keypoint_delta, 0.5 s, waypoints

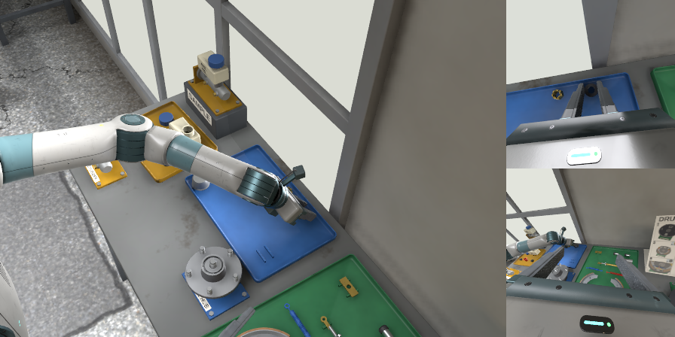R 47 779 289, 47 43 77, 71 35 -62, 128. L 152 1099 777, 52 80 31, 51 0 -86, 31. Camera 1130, 1 77 64, 100 -1 0

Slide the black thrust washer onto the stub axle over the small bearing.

R500500500499500500499500500 L367405411496500481540500432
